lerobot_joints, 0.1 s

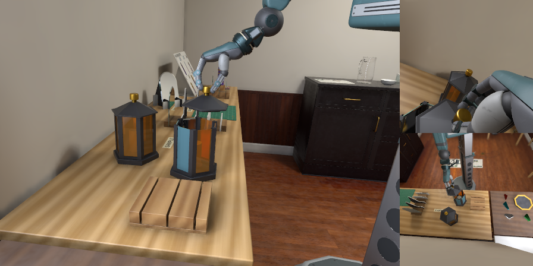R joints -71 56 111 -34 25, 223 547 993, -17 28 -94, 63 77 12, 17, tips 15 31 124, 21 62 125, 4 63 124. Torso joints 868. Base. Camera -495 808 1123, 89 -31 -33, -31 -95 5
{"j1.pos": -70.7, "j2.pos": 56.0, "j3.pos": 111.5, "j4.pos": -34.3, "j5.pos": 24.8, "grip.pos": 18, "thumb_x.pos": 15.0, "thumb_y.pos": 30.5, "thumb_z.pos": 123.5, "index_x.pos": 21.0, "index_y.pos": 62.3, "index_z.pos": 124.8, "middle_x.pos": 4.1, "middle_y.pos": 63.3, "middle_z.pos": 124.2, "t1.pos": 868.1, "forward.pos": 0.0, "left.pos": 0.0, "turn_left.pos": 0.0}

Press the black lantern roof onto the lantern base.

{"j1.pos": -70.7, "j2.pos": 56.0, "j3.pos": 111.4, "j4.pos": -34.3, "j5.pos": 24.8, "grip.pos": 2, "thumb_x.pos": 17.9, "thumb_y.pos": 53.5, "thumb_z.pos": 115.5, "index_x.pos": 20.1, "index_y.pos": 47.4, "index_z.pos": 119.1, "middle_x.pos": 4.6, "middle_y.pos": 57.2, "middle_z.pos": 122.1, "t1.pos": 868.1, "forward.pos": 0.3, "left.pos": 0.0, "turn_left.pos": 0.1}
